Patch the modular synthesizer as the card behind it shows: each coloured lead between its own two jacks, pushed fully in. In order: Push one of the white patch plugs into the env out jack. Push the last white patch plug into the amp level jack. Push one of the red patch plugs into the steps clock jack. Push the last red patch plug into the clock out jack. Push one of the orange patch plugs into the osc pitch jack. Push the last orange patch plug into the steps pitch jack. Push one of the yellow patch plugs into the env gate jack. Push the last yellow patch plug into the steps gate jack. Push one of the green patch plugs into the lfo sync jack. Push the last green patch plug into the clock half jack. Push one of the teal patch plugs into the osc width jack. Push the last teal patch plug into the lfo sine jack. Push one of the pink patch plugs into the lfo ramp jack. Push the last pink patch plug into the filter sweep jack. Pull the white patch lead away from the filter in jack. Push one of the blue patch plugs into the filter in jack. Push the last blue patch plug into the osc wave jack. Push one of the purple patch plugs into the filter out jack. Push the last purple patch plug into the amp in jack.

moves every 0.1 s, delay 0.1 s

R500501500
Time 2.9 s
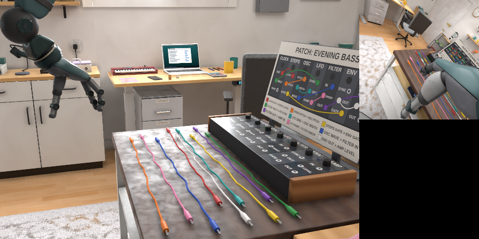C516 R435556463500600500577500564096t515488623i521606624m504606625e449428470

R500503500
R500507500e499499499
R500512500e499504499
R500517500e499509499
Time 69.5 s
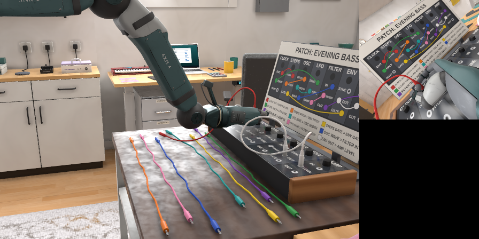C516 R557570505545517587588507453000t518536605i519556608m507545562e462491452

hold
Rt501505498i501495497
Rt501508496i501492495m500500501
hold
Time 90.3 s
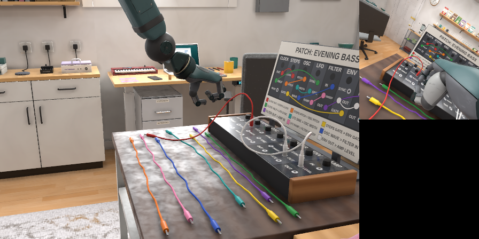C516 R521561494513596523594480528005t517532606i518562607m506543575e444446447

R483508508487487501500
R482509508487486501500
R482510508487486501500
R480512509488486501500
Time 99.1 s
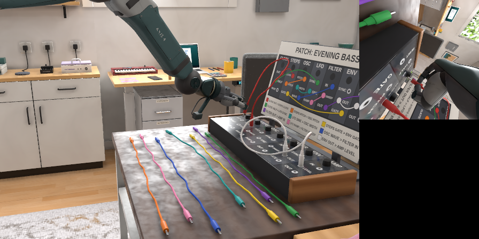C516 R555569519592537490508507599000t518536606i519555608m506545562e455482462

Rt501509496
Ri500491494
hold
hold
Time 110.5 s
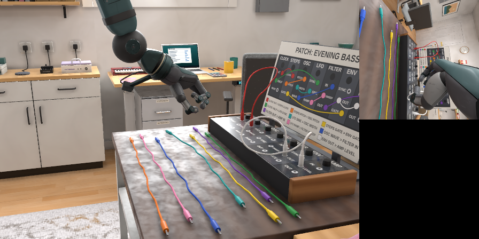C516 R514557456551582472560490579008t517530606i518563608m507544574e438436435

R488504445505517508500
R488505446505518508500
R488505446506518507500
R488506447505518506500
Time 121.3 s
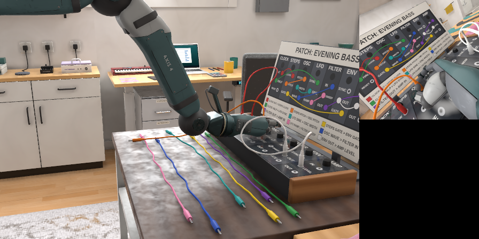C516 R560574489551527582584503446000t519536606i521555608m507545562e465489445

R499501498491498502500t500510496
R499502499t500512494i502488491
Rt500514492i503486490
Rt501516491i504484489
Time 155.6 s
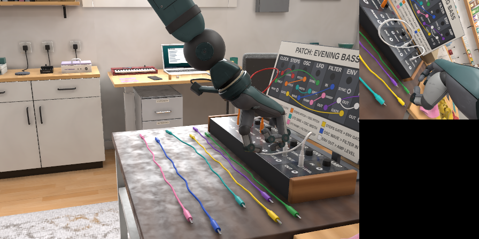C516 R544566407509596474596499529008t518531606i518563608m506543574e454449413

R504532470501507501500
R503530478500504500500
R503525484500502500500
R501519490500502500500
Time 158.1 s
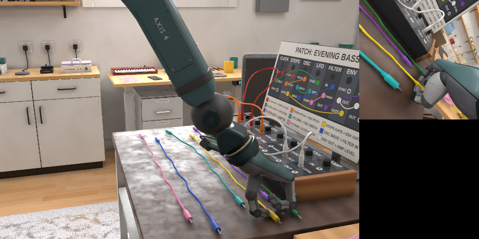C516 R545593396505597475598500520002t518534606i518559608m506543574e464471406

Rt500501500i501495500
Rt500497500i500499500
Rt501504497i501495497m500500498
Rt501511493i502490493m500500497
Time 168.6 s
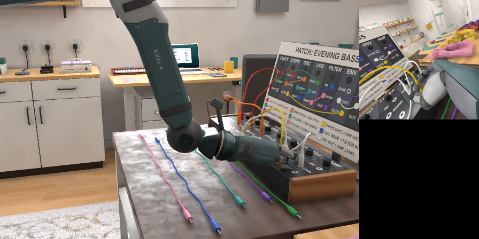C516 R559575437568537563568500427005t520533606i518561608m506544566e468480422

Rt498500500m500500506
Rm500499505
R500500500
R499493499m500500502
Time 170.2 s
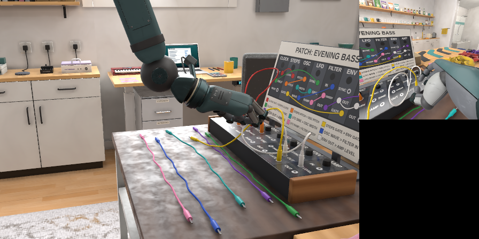C516 R538558440545573552583488445008t518531606i518564608m506544574e453449422

R487500535488485506500
R487500536488485506500
R487500537489485505500
R488500537489485505500
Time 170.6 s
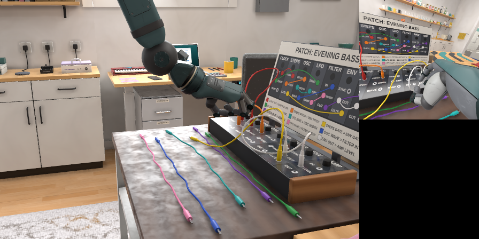C516 R532558454528585545593487466008t518531606i518564608m506544574e448444428

R488502537489484505500
R488502537489484504500
R488503538489484504500
R488504538489483504500
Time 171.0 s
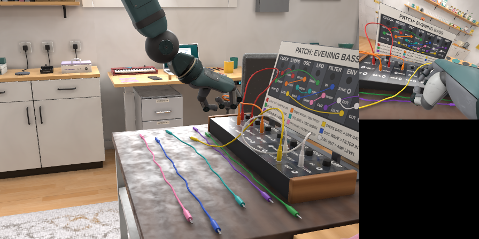C516 R526559468513593535599489490008t518531606i518564608m506544574e445442434

R487506538490483504500
R487508539490484503500
R487511540491483503500
R486517540491483502500
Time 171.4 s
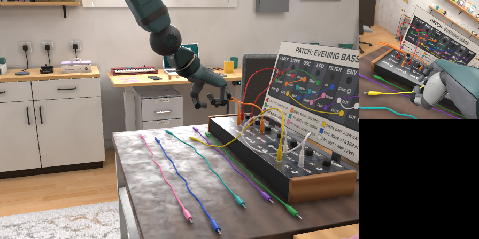C516 R521562483502598522599495516008t518531606i518564608m506544574e444443441

R486523540492484502500
R487530535495488502500
R489534529497492501500
R492532521499495500500
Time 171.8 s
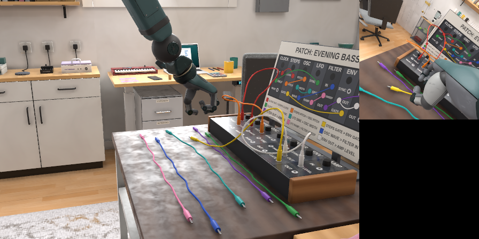C516 R515572498496599511594500535008t518531606i518564608m506544574e445450450

R494527516500497500500
R495519510500498500500
R497513507
R499507504
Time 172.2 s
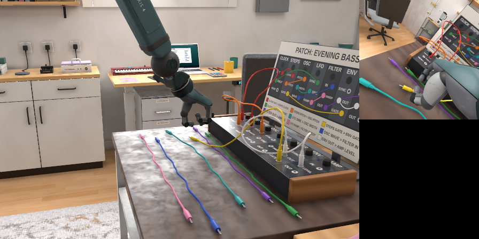C516 R513581503495599510592501540008t518531606i518564608m506544574e448458456

R499504502
hold
hold
hold
R500505500498496498500
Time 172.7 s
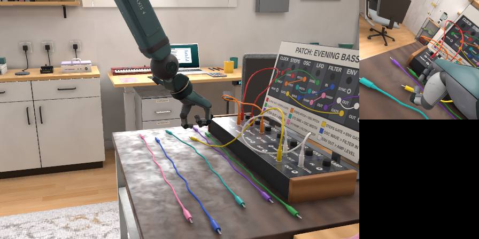C516 R512583504495599511592500540008t518531606i518564608m506544574e448460457

R500509501496493497500
R500514502493489496500
R500517502492487496500
R499519501493489496500
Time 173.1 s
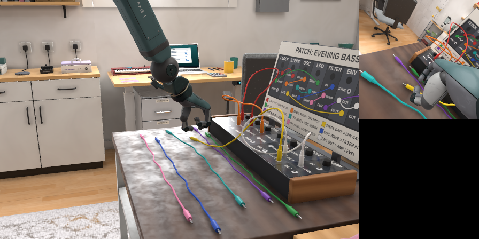C516 R512586504498600505587499548008t518531606i518564608m506544574e449462458

R500517501496492497500
R500514501498496499500
R500509500
R500505500500500500500
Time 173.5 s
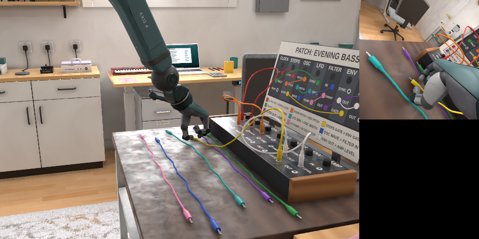C516 R512592504502600497581500559008t518531606i518564608m506544574e451467460

hold
hold
Rt500505500i500495500
hold
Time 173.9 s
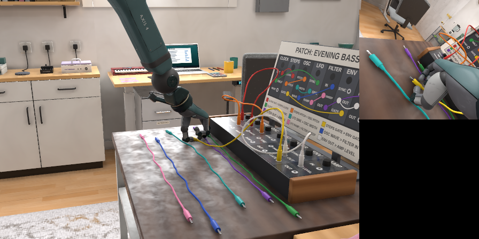C516 R512593504502600497581500559008t518531606i518564608m506544574e451468460

hold
Ri501495500
Ri501495500
Rt500501500
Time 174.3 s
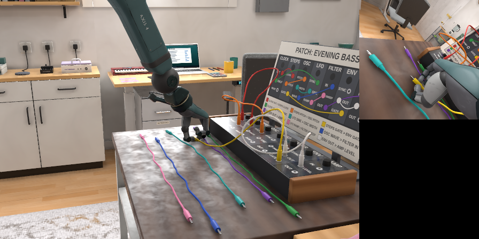C516 R512593505502600497581500559001t518536606i518559608m506544574e451468460

Rt500501499i500496498
Rt501509495i502490494m500500497
Rt502516491i503485490
Rt502517490i503484489m500500497
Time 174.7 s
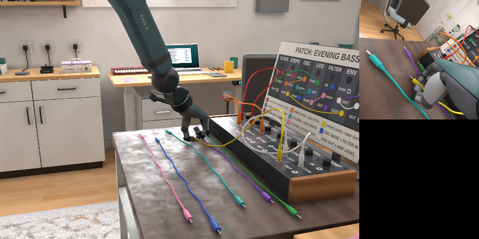C516 R512593505502600497581500559000t518536606i519556608m506544573e451468460

Rt502516491m500500497
Ri503484490m500500497
Rm500500497
Rm500500497
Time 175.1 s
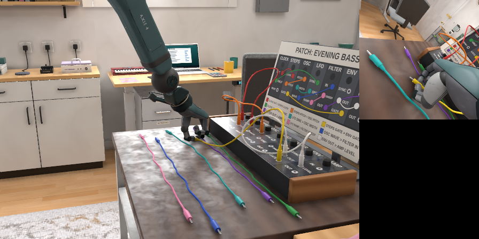C516 R512593504502600498581500559000t518537605i519556607m506544569e451468460

hold
Rt502516490m500500497
R501500499t502515491m500500497
R500494499500499499500t502514492i503486491
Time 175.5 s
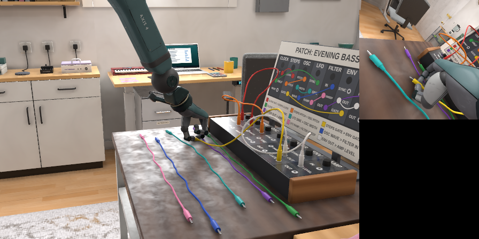C516 R512593505502600498581500559000t518537605i519555608m506544566e451468460

R500486499499498498500t502513493i503487492m500501498
R498476499499496497500t501512494
R495470497498494496500t501511494i502488493
R490466495497493494500
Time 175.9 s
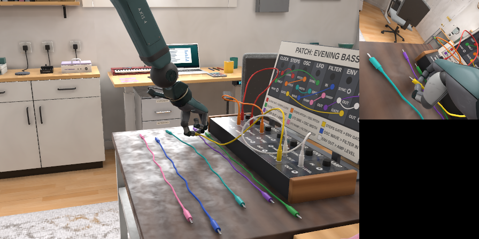C516 R512587504505600497579498561000t518537606i519555608m506545563e449463459

R487466492497492493500
R484466489496490491500
R483469487495489490500
R485475487494488489500t502510494i498489493
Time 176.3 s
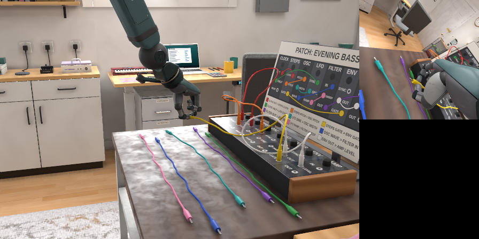C516 R508573501516599494571493570000t517537606i522555608m506545563e442450455

R487482487494488488500
R490488488494488487500
R492491488493489487500t503510495
R495494488493489487500
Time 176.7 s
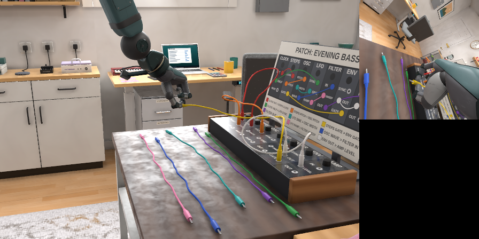C516 R503563495534593490556488582000t517537606i525554608m506545563e436441451

R498495489493490486500
R504496492492490486500
R511494494492491486500t504511494i496490493
R519493497491492486500
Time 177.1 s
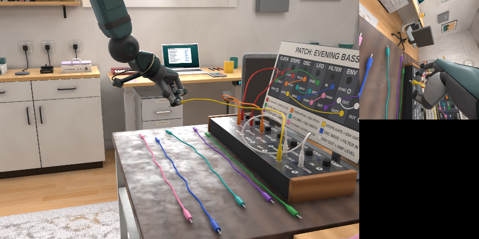C516 R503560491554583488540487591000t517537606i525554608m506545563e435439449

R527492501491492486500
R536490505491493486500t504511494i501490494
R543489508492494486500
R547489511492494486500
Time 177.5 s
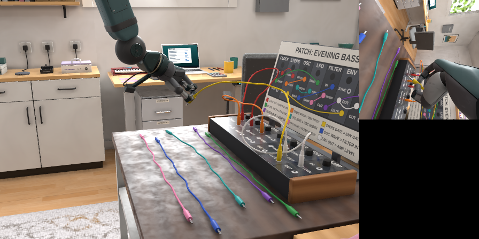C516 R514556491571569485527492596000t519537606i521555608m506545563e438442449

R548491512491495486500i495490493
R549497512491495486500
R545507511491495487500
R532525509492496489500i500490494
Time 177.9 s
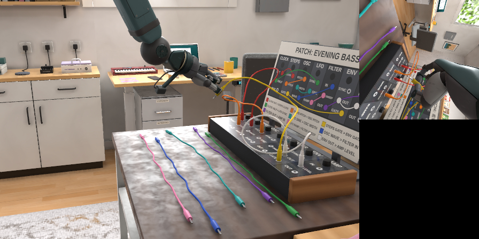C516 R534551496584551484519500598000t519536606i520555608m506545563e444449451

R518538506494496491500i502491495
R508539503496498494500
R502532501498499497500
R500522500
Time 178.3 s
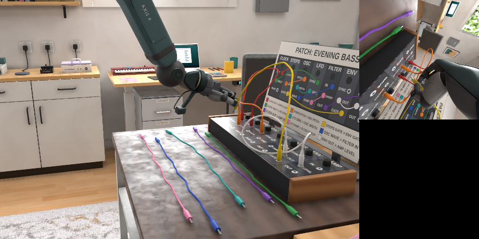C516 R544563499591538484515507599000t521536606i519555608m506545563e452464455

R499514501
R500507501
R499504500
hold
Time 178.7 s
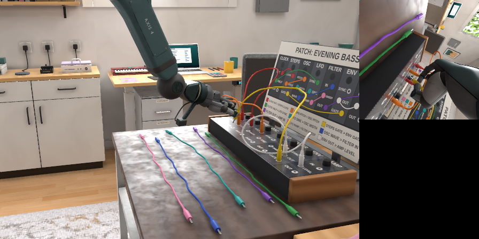C516 R544569499591537484514507599000t521536606i520555608m506545563e454470456

hold
hold
hold
hold
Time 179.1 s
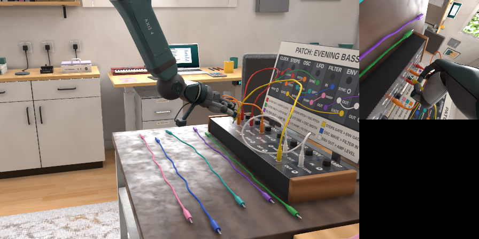C516 R544569499591537484514507599000t521536606i520555608m506545563e454470456

hold
hold
hold
hold
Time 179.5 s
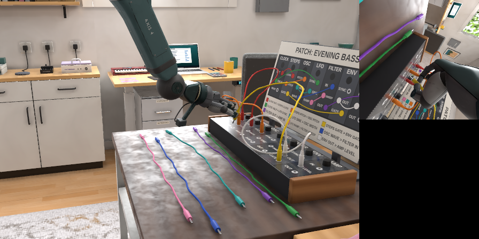C516 R544569499591538484514507599000t521536606i520555608m506545563e454470456

hold
hold
hold
hold
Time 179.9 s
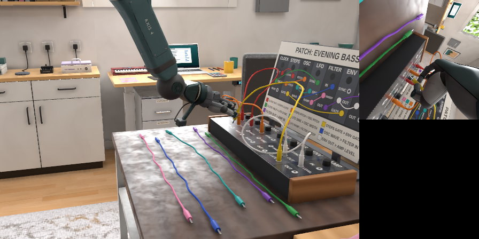C516 R544569499591538484514507599000t521536606i520555608m506545563e454470456

hold
R499502501498498495500
R498503501495496490500
R497505501493496487500
R497505500494496488500
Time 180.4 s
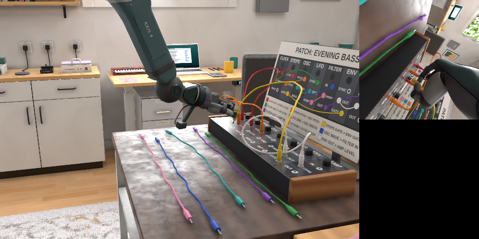C516 R544569499594531485512509599000t521536606i520555608m506545563e455471456

R498505500496498492500
R500505500
R501505500
R500504500t500511494
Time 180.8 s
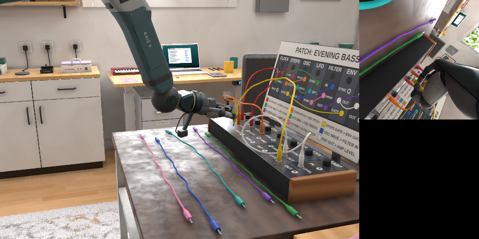C516 R543570499597519487510514598000t521536606i520555608m506545563e456476458

R498504500
R497503500501500501500
R497502499504501502500
R498502499508502504500
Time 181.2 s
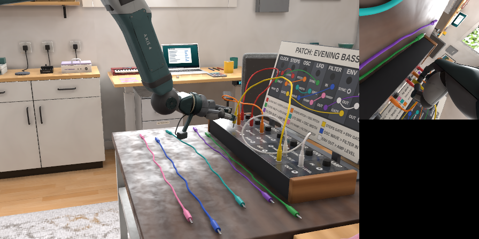C516 R543571499597519487510514599000t520537606i520555608m506545563e456476458

R498502499510503506500
R498502500509503506500
R498502500506502504500
R499502500
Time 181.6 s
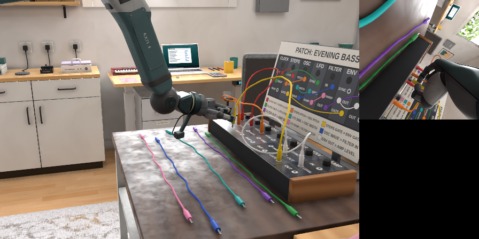C516 R542572499595527487513502599000t519537606i520555608m506545563e456475457

hold
hold
hold
hold
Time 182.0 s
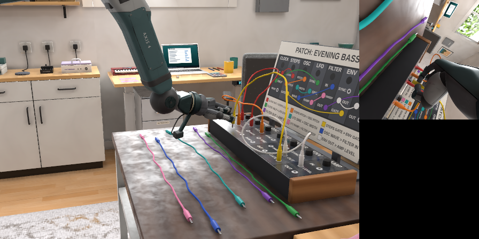C516 R542572499595529487514500599000t518537606i520555609m506545563e456475457

R499505500
R499508500t503517489i502485490
R499510500t504521485i503481486
R499512499
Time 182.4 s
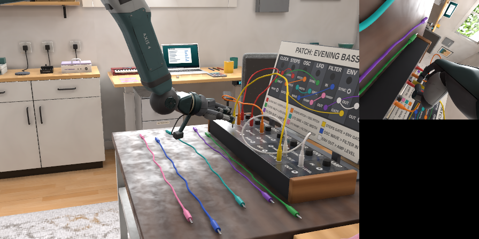C516 R542572499595529487514500599000t518537606i520555608m506545563e456476457

R499510500500500500500t504522485i504480486
R499510500
R499511500
R500512500
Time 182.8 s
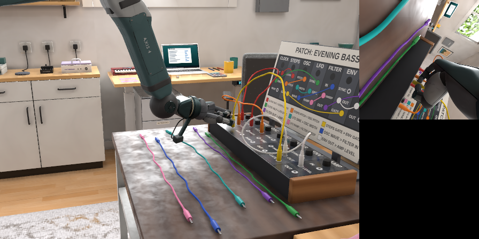C516 R542575498595529487514500599000t517537606i519555608m506545563e456478458

hold
R500510500
Rt504521486i505480485
hold
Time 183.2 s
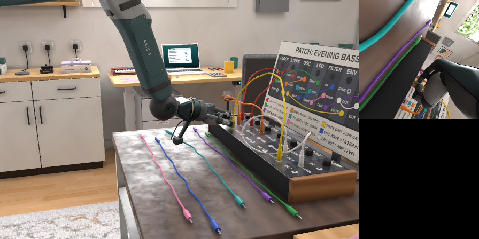C516 R542576498595529487514499599000t516537606i519555609m506545563e457479458

hold
R500505500t504517489i504483488
R500501500t502507496i502493496
R500500500t500499500i500501500
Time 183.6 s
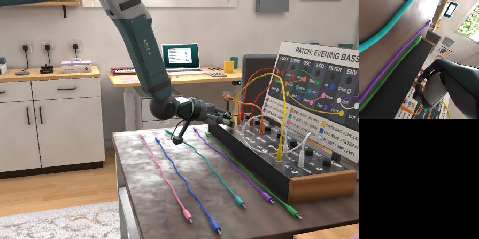C516 R542576498595529487514500599000t516537606i519555609m506545563e457479458

Rt500497500i500503500
R501501500t499495501i499505500
R502500500t500494502i498507499m500499505
R501498500t501495500i499505499m500500506
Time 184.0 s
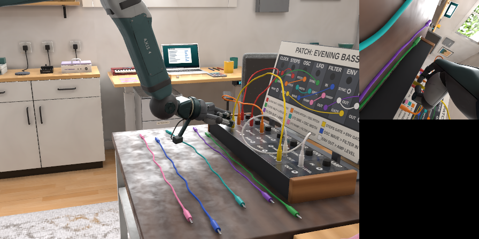C516 R542576499595529487514500599004t516533607i519559609m506545563e456478458

R500496500t501500499i499502499m500500506
Rm500500506
Ri500499500m500499505
Rm500500502
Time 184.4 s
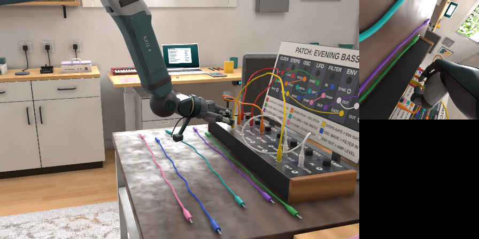C516 R542574499595529487514500599007t517532606i518562608m506544571e456477458

Rm500500502
R500499500
R499493500
R496486500t501498500i500501500
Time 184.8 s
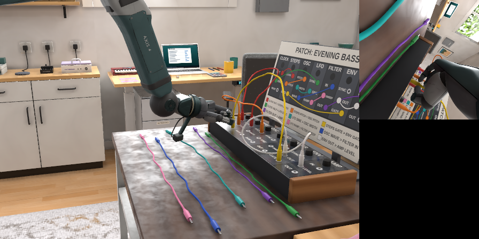C516 R542574499595529487514500599006t517532606i518562608m507544573e456477458

R489478501501500503500m500500501
R481474502503500505500
R473474502504500509500i500501500
R470478499505501512500
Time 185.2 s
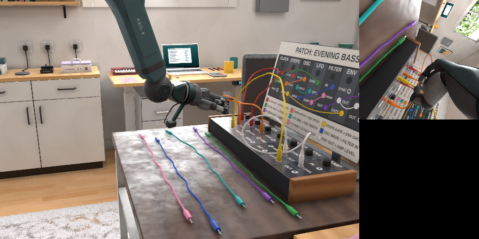C516 R536564499593534488513498599008t518531606i518563608m507544574e453467457

R479483487506505514500
R490489473507509515500
R501494463507511515500
R507496459507513513500
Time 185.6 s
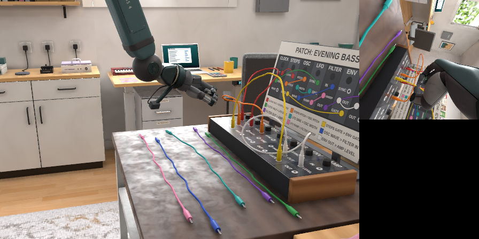C516 R528558492583553485522493597008t518530606i518564608m507544574e446453453

R510498457506514513500
R512499456506514512500
R514500455506515512500
R515500454507515511500
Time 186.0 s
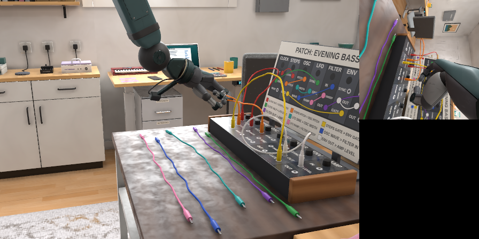C516 R531558474568569475542490590008t518530606i518564608m507544574e446447444

R516500454507516510500
R517501454506516510500
R517501453506516510500
R517502453506516509500
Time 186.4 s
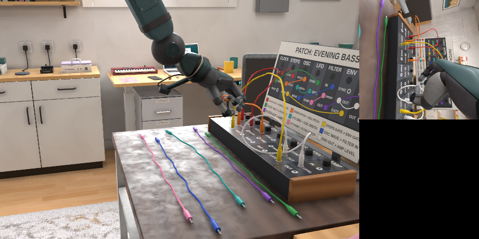C516 R537558456550581469563490577008t518530606i518564608m507544574e447445435

R517503453507516509500
R517504452507516509500
R517505452507517508500
R517506451507517508500
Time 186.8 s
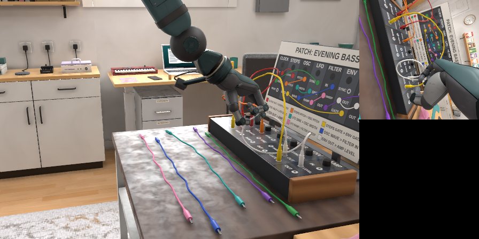C516 R544559436531589468580493559008t518530606i518564608m507544574e450446426

R518508450507517507500
R517512450506516507500
R516517452506515506500
R515522455505514505500
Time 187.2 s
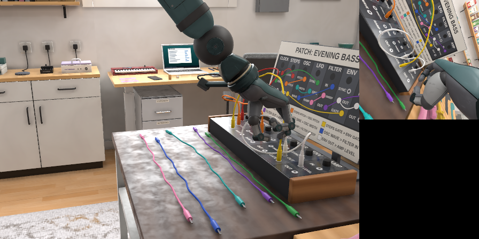C516 R550563417514595472592498538008t518530606i518564608m507544574e455451418

R513529461503511503500
R510533469502507501500
R507531478501504500500
R504526485500503500500
